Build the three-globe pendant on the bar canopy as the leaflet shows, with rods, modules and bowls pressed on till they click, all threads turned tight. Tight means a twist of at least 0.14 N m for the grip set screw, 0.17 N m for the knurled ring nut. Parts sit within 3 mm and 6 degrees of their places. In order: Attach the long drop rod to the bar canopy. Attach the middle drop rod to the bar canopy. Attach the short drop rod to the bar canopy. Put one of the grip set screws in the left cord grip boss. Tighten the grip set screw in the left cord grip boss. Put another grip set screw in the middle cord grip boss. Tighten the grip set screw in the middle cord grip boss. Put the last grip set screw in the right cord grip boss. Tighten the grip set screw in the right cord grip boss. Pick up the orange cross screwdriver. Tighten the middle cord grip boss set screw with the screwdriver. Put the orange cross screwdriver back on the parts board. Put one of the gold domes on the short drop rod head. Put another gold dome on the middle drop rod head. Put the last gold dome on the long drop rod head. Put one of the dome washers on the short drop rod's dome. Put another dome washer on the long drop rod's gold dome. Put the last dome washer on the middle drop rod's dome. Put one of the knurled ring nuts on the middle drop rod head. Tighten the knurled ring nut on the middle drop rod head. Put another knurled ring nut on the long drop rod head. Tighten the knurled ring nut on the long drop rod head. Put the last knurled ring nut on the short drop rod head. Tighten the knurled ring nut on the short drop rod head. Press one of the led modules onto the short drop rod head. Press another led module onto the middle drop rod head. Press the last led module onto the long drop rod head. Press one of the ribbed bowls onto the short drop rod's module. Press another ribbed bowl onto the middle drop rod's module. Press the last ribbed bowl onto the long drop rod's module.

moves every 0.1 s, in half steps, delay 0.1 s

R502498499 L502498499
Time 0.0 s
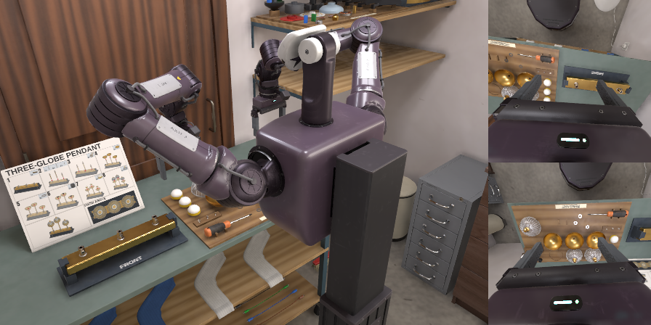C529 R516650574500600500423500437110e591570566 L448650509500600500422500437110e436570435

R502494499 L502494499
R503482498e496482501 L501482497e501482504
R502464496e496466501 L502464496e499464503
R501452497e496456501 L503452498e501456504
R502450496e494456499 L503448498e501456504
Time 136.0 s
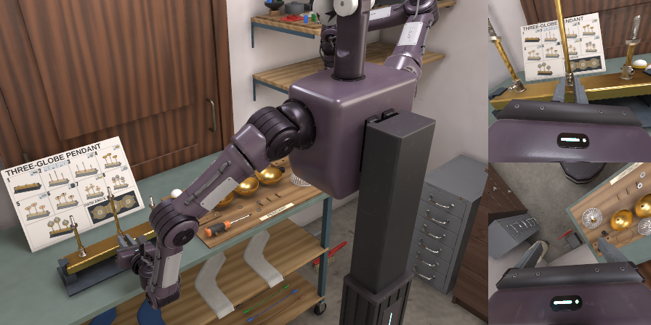C529 R580644617507600497401506487110e635555577 L392708506441500580580513559015e455640434

L503498501565500412500
L502498499565500412500
L503498498564500411500
L502498499564500411500
L502498499565500412500
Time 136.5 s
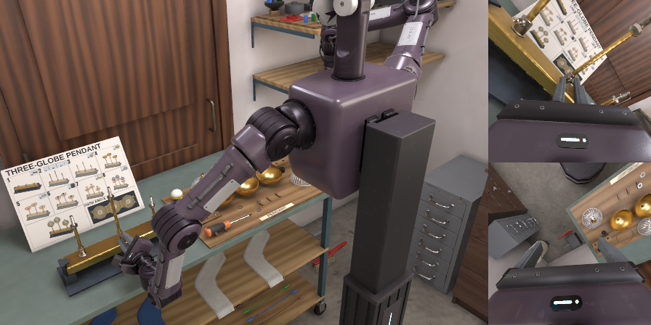C529 R580644617507600497401506487110e635555577 L393708506441500580548420536015e457641431

L502498499565500412500
L502498499563500413500e505502497
L502498499564500411500
L502498499561500417500
L503498498553500427500
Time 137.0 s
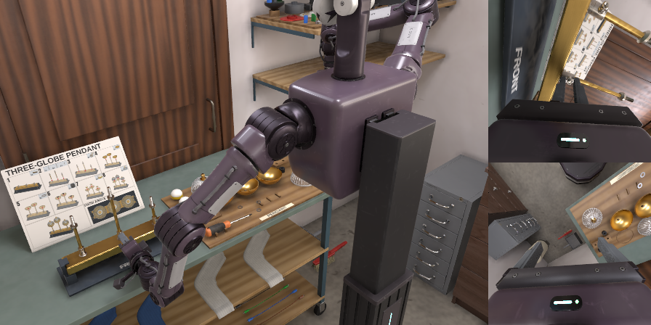C529 R580644617507600497401506487110e635555578 L392708506441500580468408476015e459642429

L502498499537500447500
L502498499518500476500
hold
L502498499
hold
hold
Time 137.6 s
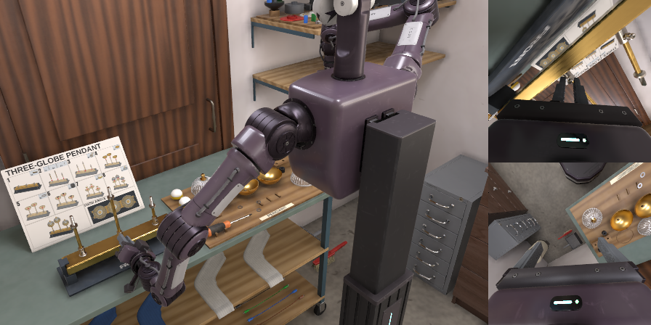C529 R580644617507600497401506487110e635555578 L393708506441500580443430458015e460643427

L502498499498500501485
hold
hold
hold
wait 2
L502498499498500504500
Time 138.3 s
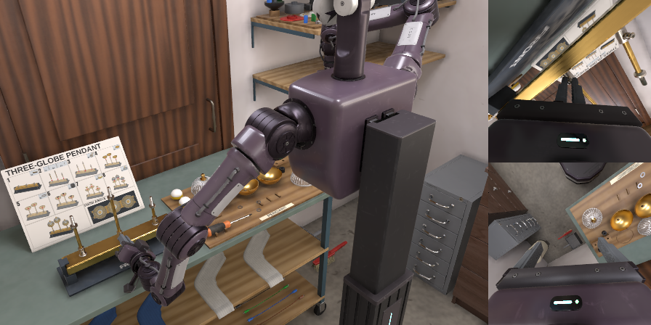C529 R580644617507600497401506487110e635555578 L393708506441500580443429458008e460643427

L502498499481500529500
L502498499459500558500
L502498499446500574500
L502498499439500583500e487494516
L502498499436500589500
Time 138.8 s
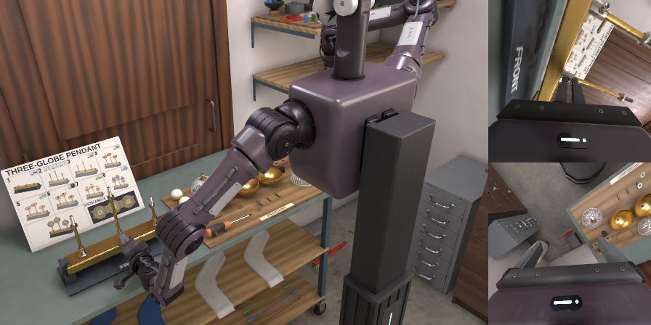C529 R580644617507600497401506487110e635555578 L393708506441500580483402487008e459642428

L502498499436500589500
L502498499437500587500
L502498499435500588500
L502498499435500590500
L502498499436500589500
